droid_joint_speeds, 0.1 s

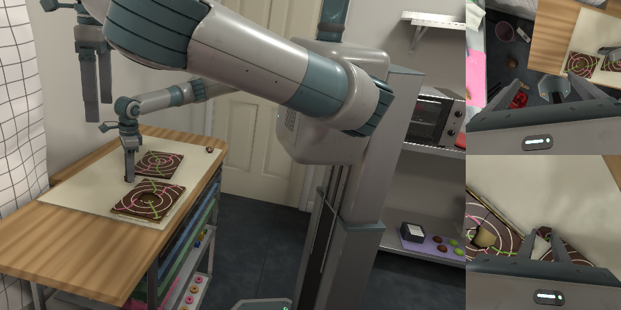R joints 55 47 -68 98 66 -88 30, 587 -309 29, 0 0 -100, 29 -96 0, 38. L joints 109 28 -88 97 108 -98 71, 586 104 413, 0 0 -100, 0 -100 0, 128. Torso joints 802. Base. Camera 421 842 634, -17 -90 -40, -99 14 10

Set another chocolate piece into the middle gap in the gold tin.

[0.05, 0.02, 0.03, 0.06, 0.05, -0.08, 0.03, 0.73, 0.00, 0.00, 0.00, 0.00, 0.00, 0.00, 0.00, 0.00, 0.000, 0.000, 0.000, 0.00]
